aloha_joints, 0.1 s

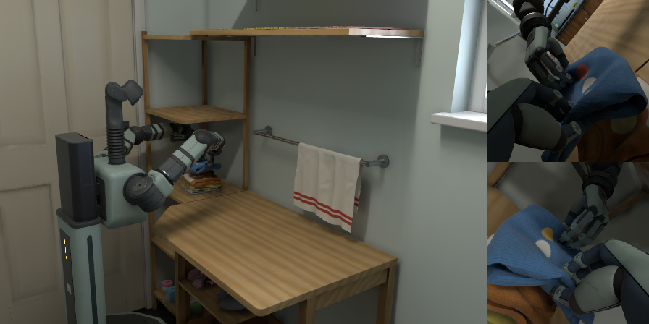R joints 126 -2 46 67 -3 -27 -46, 579 153 142, 11 27 -96, 37 88 29, 4, tips 13 33 103, 18 49 105, 3 49 104, -10 47 103. L joints 116 36 44 44 -4 -88 -89, 593 260 141, 0 -30 -95, -5 95 -30, 1, tips 14 -36 102, 18 -50 105, 3 -49 104, -11 -46 102. Torso joints 518. Base. Camera -655 -1668 726, 60 76 -25, 79 -62 1
[2.026, 0.634, 0.769, 0.762, -0.067, -1.536, -1.546, 0.01, 0.014, -0.036, 0.102, 0.018, -0.050, 0.105, 0.003, -0.049, 0.104, -0.011, -0.046, 0.102, 2.204, -0.039, 0.804, 1.171, -0.052, -0.467, -0.801, 0.04, 0.013, 0.033, 0.103, 0.018, 0.049, 0.105, 0.003, 0.049, 0.104, -0.010, 0.047, 0.103, 0.518, 0.000, 0.000, 0.000]

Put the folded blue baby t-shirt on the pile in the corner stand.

[1.995, 0.624, 0.779, 0.718, -0.073, -1.563, -1.556, 0.00, 0.015, -0.051, 0.095, 0.017, -0.039, 0.101, 0.003, -0.044, 0.102, -0.011, -0.046, 0.103, 2.193, -0.047, 0.800, 1.164, -0.052, -0.458, -0.802, 0.00, 0.015, 0.050, 0.096, 0.017, 0.037, 0.101, 0.004, 0.045, 0.103, -0.010, 0.045, 0.102, 0.518, 0.000, 0.000, 0.000]
